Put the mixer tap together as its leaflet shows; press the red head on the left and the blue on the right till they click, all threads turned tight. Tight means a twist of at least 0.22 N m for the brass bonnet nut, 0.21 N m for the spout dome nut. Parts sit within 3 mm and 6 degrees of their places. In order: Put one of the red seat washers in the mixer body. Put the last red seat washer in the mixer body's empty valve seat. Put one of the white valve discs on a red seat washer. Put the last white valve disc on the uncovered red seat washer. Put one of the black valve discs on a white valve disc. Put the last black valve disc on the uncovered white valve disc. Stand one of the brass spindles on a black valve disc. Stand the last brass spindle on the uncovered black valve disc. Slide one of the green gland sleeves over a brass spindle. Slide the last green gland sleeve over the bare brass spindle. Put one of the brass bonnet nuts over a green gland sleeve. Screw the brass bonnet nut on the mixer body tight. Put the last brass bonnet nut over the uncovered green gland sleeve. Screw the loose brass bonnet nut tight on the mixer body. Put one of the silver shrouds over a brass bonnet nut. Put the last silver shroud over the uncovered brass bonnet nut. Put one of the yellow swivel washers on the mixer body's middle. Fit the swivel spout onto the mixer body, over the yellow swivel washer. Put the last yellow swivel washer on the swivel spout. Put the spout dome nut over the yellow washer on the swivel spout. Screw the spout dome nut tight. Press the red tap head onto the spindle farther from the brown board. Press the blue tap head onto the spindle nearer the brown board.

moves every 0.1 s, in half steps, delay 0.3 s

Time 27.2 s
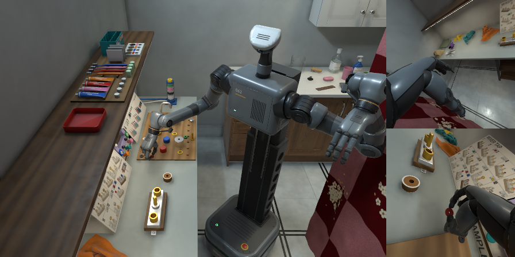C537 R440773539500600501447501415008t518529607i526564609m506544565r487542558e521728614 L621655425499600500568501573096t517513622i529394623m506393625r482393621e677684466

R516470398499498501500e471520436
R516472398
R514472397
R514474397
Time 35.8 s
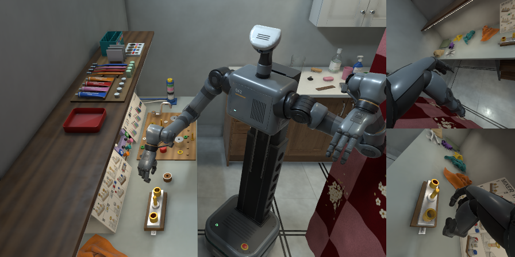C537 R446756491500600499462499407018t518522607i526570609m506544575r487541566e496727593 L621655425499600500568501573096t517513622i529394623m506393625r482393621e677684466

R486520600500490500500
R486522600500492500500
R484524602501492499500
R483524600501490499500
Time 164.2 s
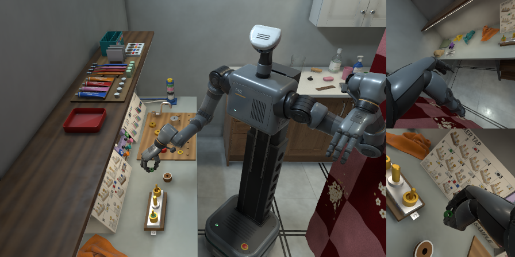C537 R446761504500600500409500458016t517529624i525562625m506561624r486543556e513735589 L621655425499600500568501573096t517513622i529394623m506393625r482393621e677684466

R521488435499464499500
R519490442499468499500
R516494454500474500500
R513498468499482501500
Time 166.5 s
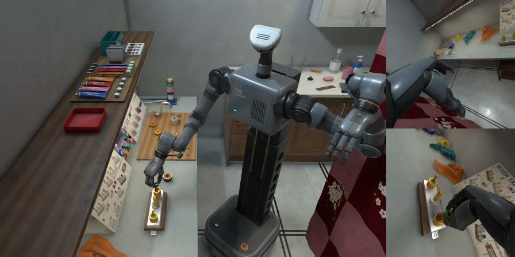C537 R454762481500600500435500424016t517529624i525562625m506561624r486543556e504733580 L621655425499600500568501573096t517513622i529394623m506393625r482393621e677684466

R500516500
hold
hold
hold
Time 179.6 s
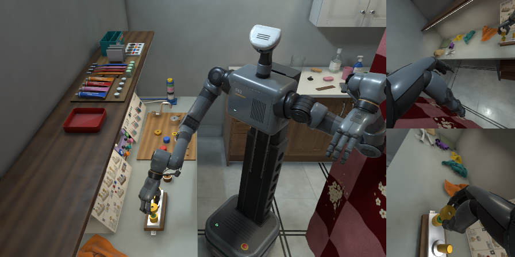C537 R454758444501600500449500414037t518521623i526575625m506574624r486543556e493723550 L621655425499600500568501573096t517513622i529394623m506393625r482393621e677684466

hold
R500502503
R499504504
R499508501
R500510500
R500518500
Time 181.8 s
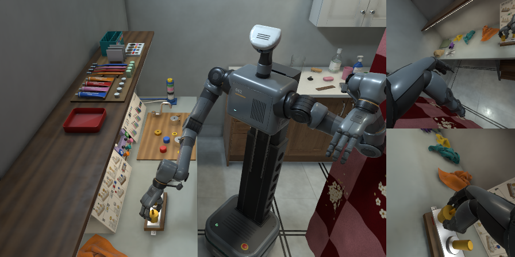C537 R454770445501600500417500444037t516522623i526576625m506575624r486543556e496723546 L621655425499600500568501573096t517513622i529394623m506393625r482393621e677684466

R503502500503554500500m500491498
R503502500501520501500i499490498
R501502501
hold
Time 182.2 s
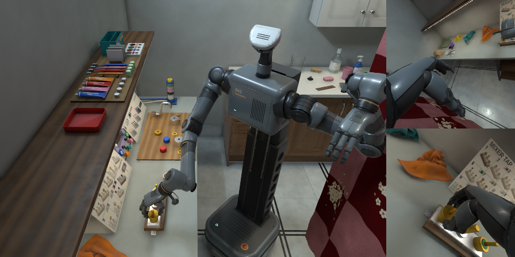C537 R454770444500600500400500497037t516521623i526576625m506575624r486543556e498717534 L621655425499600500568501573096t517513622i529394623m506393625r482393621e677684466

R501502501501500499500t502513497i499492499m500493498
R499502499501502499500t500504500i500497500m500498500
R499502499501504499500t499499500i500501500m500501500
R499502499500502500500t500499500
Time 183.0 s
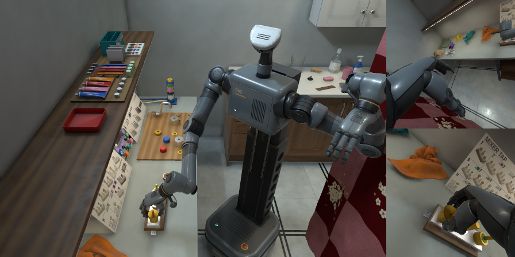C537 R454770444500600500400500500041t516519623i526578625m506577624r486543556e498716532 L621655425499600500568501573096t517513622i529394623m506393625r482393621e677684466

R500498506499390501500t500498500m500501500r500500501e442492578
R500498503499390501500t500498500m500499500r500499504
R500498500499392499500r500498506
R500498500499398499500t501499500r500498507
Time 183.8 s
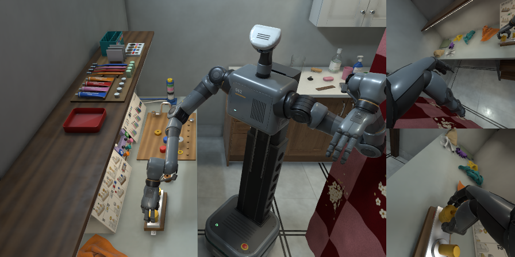C537 R454771445500600501491501400047t517515623i527579625m506579624r487540564e476709554 L621655425499600500568501573096t517513622i529394623m506393625r482393621e677684466

R501496499499448499500t500504500i500501500m500501500
R503496500499476499500
R501496501500490500500i500497500m500496499
R500498500500502500500t501510498i499493499m500493498r500500498
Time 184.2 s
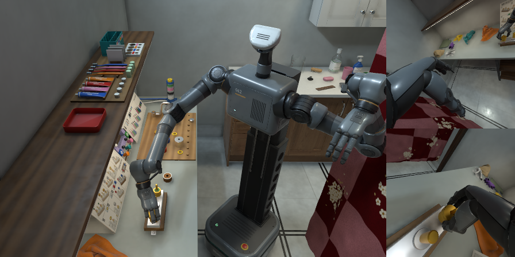C537 R454770445500600500542500409042t517519623i526577624m506578625r487540567e474702546 L620655425499600500568501573096t517513622i529394623m506393625r482393621e677684466

R499500499501538499500t501517496i499490498m500490497r500500497e497522537
R501502499501574499500m500491498e512556561
R500500500500592500500t501517496i499492499m500491498r500500497e529568558
R499498499499594501500r500500497
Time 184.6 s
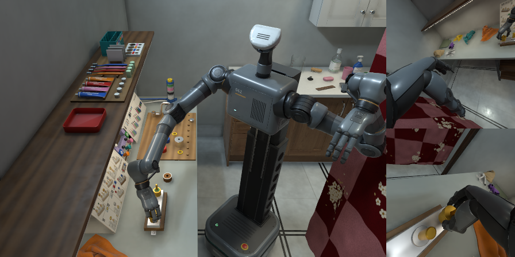C537 R454770445500600501537501407038t517521623i526575624m506576624r487540565e474702546 L621655425499600500568501573096t517513622i529394623m506393625r482393621e677684466

R499498499499598501500r500500497
R499498499499604501500r500500497
R497498497499610501500
R496498499501612501500r500501497
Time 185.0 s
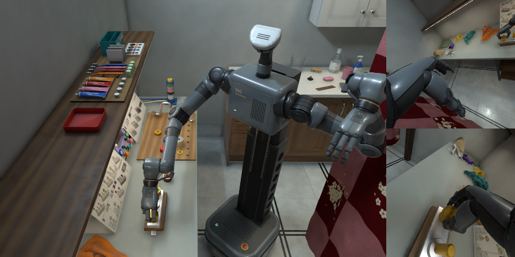C537 R454770445501600501470501405037t517522623i526575624m506576624r487540561e481715554 L621655425499600500568501573096t517513622i529394623m506393625r482393621e677684466

R497500500501612501500e546502427
R497500500501610501500e527474418
R497498500501594501500r500501499
R499498501501552501500
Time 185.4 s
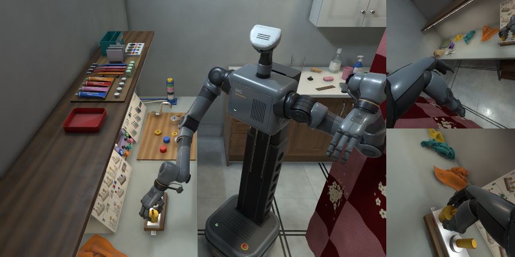C537 R455770444501600500410501457037t517522623i526575624m506576624r487541558e494721544 L621655425499600500568501573096t517513622i529394623m506393625r482393621e677684466

hold
Rr500501499
hold
R499498504500500500500t500510498i500495499m500495499
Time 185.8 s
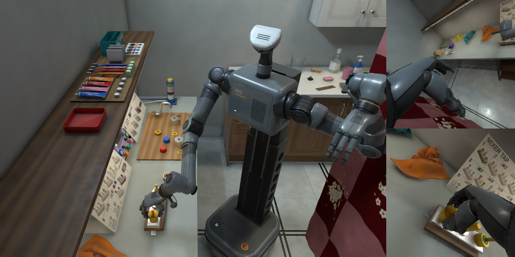C537 R454770444500600501400500499037t517521623i526574624m506576624r487542557e498716533 L621655425499600500568500573096t517513622i529394623m506393625r482393621e677684466

R499498504500502500500t500502500i500499500m500499500r500499501
R499498504499504499500t500499500i500501500m500501500
R500498503499500499500t500499500i500502500m500502500
R500500503500478500500t500499500i500502500m500502500
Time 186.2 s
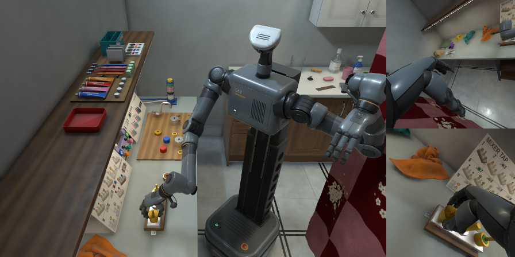C537 R454770444500600501400500500038t517520623i526575624m506576624r487542557e498716533 L621655425499600500568500573096t517513622i529394623m506393625r482393621e677684466

R499500501500438500500t500498500i500503500m500503500e464518560
R499500501500406500500m500502500
R500500503500392500500t499499500i500501500m500499500
R501500504499388499500e441488577
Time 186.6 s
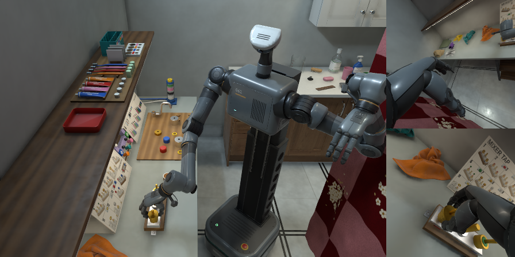C537 R454770444500600501402500481044t518518624i526577625m506579624r487541557e495718538 L621655425499600500568501573096t517513622i529394623m506393625r482393621e677684466

R503500503499388499500
R501498501499392499500t500498500m500501500r500499503
R501496499499400499500m500501500
R500498500499406499500t500502500m500498500r500499509
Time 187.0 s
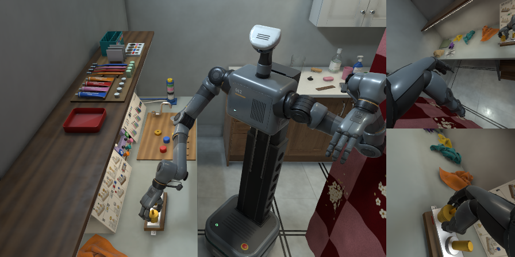C537 R454771445500600502445501416045t517517624i526579625m506578624r487541557e483716553 L620655426499600500568501573096t517513622i529394623m506393625r482393621e677684466

R500498500499410499500t500505500m500495500
R499496499499412499500m500500501
R500496497497426497500t500504500m500501500
R503496497497458497500t500501500m500499500
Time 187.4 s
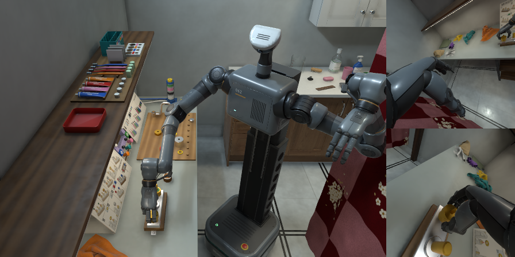C537 R453771445499600502512502401044t517517624i526579625m506578624r487540565e474705552 L621655425499600500568501573096t517513622i529394623m506393625r482393621e677684466

R503498500499482499500t500505499i500497500m500495499r500500499
R500498500500492500500t501513497i500494499m500492498r500500497
R500498500500512500500t501518496i499491499m500491498
R500500500501552501500r500500497e498530549
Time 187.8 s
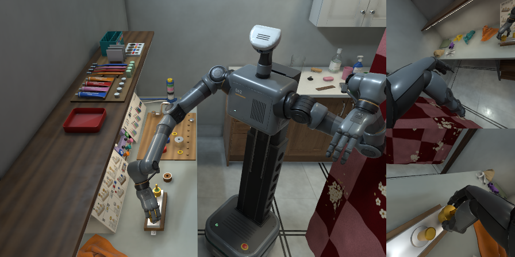C537 R454770445500600500547500412041t517519624i526578625m506577625r487540567e475700543 L621655425499600500568501573096t517513622i529394623m506393625r482393621e677684466

R501500499501582501500t501518496m500490497r500500497e515560564
R500498500499592501500r500500497e529568553
R500498500497592500500i500493499r500500497
R499498499499598501500r500500497
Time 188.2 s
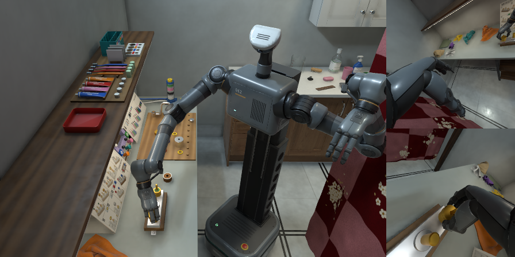C537 R454770445500600502516501401038t517521623i526575624m506576624r487540563e476707550 L621655425499600500568501573096t517513622i529394623m506393625r482393621e677684466

R499498499500606500500
R499498499499610501500r500501498
R499498499500612503500
R499498499501612501500e539490423
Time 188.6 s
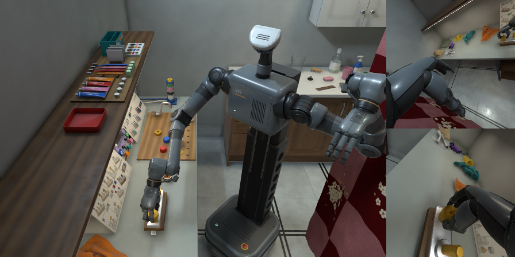C537 R454770445501600501447501415037t517521623i526575624m506576624r487540559e485719553 L621655425499600500568500573096t517513622i529394623m506393625r482393621e677684466

R499498499501610501500r500501498e525466411
R497498500501582501500
R499498501500538500500
hold
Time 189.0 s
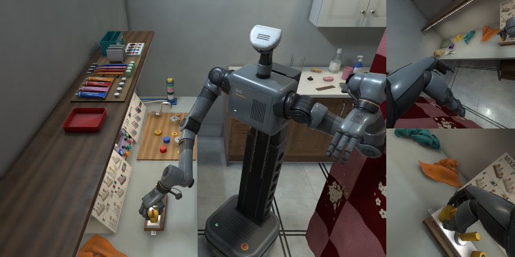C537 R454770444501600500402501482037t517521623i526575624m506576624r487541558e495718538 L621655425499600500568501573096t517513622i529394623m506393625r482393621e677684466

hold
R499498501500502500500t501512498i500495500m500493499r500501500
R499498501500504500500t500504500i500499500m500498500r500501500
Rt500499500i500501500m500501500r500499500
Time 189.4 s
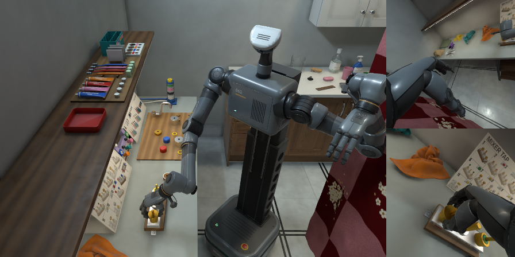C537 R454770444500600500400500499037t517521623i526575624m506576624r487542556e497716533 L621655425499600500568501573096t517513622i529394623m506393625r482393621e677684466

R499498501500490500500t500499500i500502500m500502500r500499500
R500498503500450500500t500499500i500502500m500502500
R500500503500412500500t500499500i500503500m500503500e454520581
R499500504500396500500t500498500i500502500
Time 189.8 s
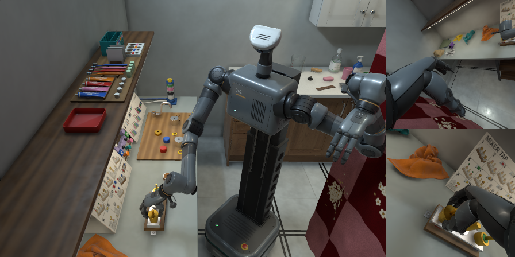C537 R454770444500600500400500500041t517519624i526576625m506577625r487542556e498716533 L621655425499600500568501573096t517513622i529394623m506393625r482393621e677684466

R499500504500392500500i500501500m500500499
R500500503499390499500m500499500e440474564
R501500501499390499500t500498500r500500502
R500498500497396500500r500499504
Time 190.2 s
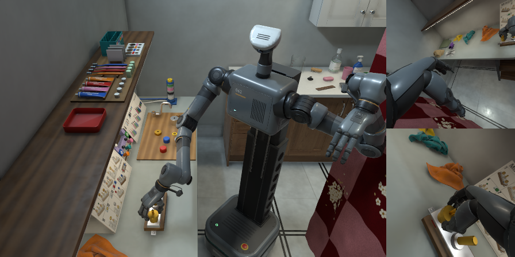C537 R454770444500600501419501442046t517517624i526579625m506580625r487542556e490719546 L621655426499600500568501573096t517513622i529394623m506393625r482393621e677684466

R500500500499404499500t500501500r500499508
R499500501499410499500t500505500i500495500m500495500r500499509
R499498499499412499500
R500496500499420499500t500505500i500499500m500495500r500500503
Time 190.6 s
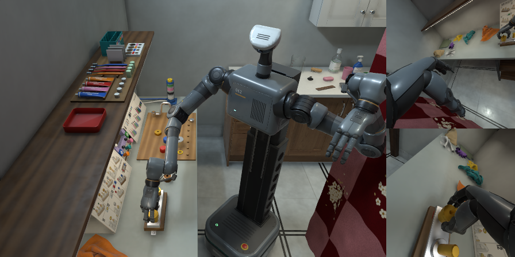C537 R454771445499600501492501400046t517516624i526579625m506579625r487541561e475708554 L621655425499600500568501573096t517513622i529394623m506393625r482393621e677684466

R503496500499448499500t500500499m500499500
R503496500499476499500t500507499i500496500m500497499r500500498
R503498500500490497500t501515497i499492499m500494498r500500497
R501498501501504499500t501519496i499491498m500492497
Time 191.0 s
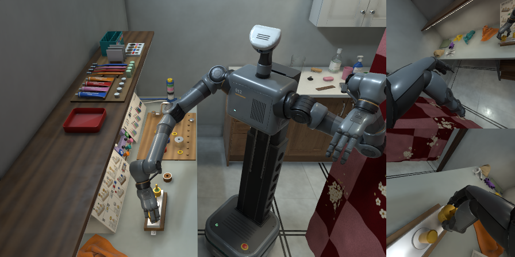C537 R453770445499600500542500409040t517519624i526577625m506575625r487540567e474701546 L621655425499600500568501573096t517513622i529394623m506393625r482393621e677684466

R501500501501540501500t501514497i500493499m500493498r500500497e495524541
R503500500501574501500t502516497i499492499m500491498r500500497e509554564
R501498501500590500500t502517497r500500497e526566558
R500498500497594500500t502518496i499491499m500490498r500500497
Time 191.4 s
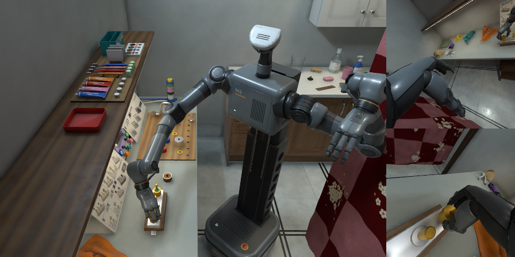C537 R453771445500600501537501407038t517521623i526575624m506575624r487540564e474702546 L620655425499600500568500573096t517513622i529394623m506393625r482393621e677684466

R501498499497596500500r500500497
R500498497499604501500
R500498497500610500500i499490498r500501498
R499498499501612501500
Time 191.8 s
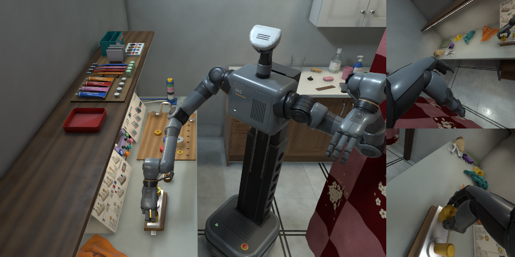C537 R454770445501600501470501405037t517521623i526576625m506576625r487540560e481715555 L621655425499600500568501573096t517513622i529394623m506393625r482393621e677684466

R500498497501612501500e549502427
R500498497501612501500i499491498r500501499e531474417
R500498500500596503500
R500498500500554503500
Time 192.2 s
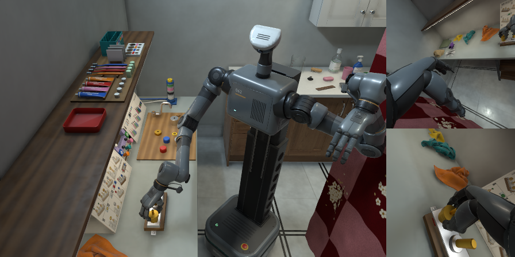C537 R454771444501600500415501447037t517521623i526575625m506575625r487541558e491721548 L621655425499600500568501573096t517513622i529394623m506393625r482393621e677684466

hold
hold
hold
hold
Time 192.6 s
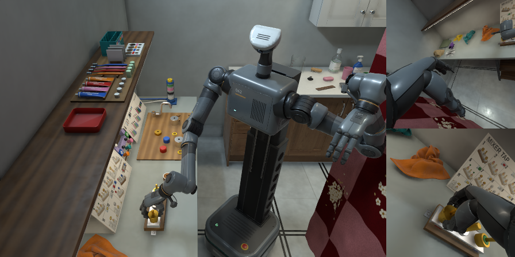C537 R454771444500600500400500499037t516521623i526575624m506575625r487542557e498716534 L621655425499600500568501573096t517513622i529394623m506393625r482393621e677684466

hold
R499496501
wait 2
R499496501500504500500t502511498i500495499m500494498
R499496501500506500500t500502500i500499500m500499500
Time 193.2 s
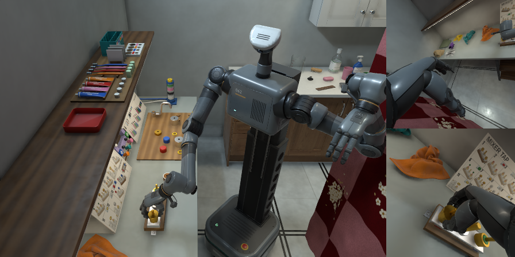C537 R454770444500600500400500499037t516521623i526575624m506575625r487542557e498716534 L621655425499600500568501573096t517513622i529394623m506393625r482393621e677684466

R500496500500502500500t500499500i500501500m500501500
R500496500500488500500t500499500i500502500m500502500
R501498501500450500500t500499500i500502500m500502500e470514549
R500500503500414500500t500498500i500503500m500503500
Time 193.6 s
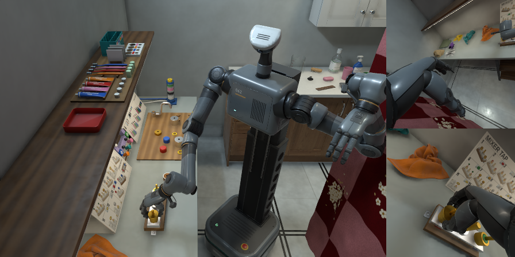C537 R454770444500600500400500501040t516519624i526575625m506576625r487542557e498716533 L621655425499600500568501573096t517513622i529394623m506393625r482393621e677684466

R500502506500396500500t500497500m500503500
R500502506500392500500i500501500m500502500e442492578
R500502503500390500500t500498500r500499503
R500500500499392499500r500499505
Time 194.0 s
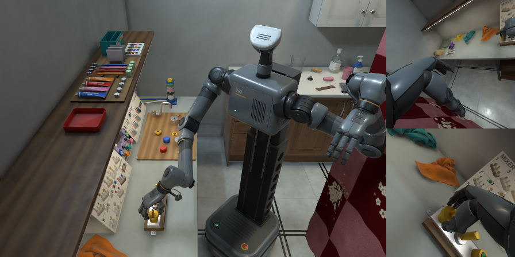C537 R454770444500600501414500449045t517516624i526578624m506579625r487542557e490719546 L621655425499600500568501573096t517513622i529394623m506393625r482393621e677684466

R500498500499398499500r500499505
R499500501499406499500t500501500m500499500r500499507
R497500503500410497500t500505500i500495500m500494500
R497500503500412497500
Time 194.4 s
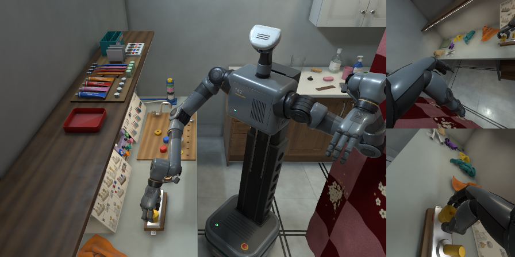C537 R454770445499600501475501403048t516515624i526578624m506580625r487541562e477711555 L621655425499600500568501573096t517513622i529394623m506393625r482393621e677684466

R500498500499420499500t500505500i500499500m500498500
R503498500499448499500t500504500i500501500m500500499
R503496500499476499500i500498500m500497499
R501498501500490500500t501510498i500494499m500493498r500500498
